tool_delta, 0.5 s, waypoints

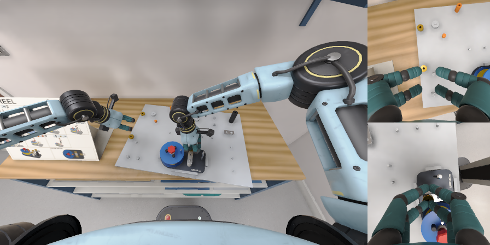R 48 485 248, 25 97 -8, -26 -1 -97, 0, tips 19 -6 130, 19 7 130, -19 5 129, -19 -8 129. L -263 436 336, 11 90 41, 97 0 -26, 21, tips 19 18 109, 19 -18 109, -19 -19 109, -19 19 109. Base. Head 0 52. Camera 581, 0 78 62, 100 0 0

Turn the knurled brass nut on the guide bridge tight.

R495509502476500594500t500501499i500496498m500498500r500501500 L500499501500500500501i500500499m500500500r500500500 B500500500
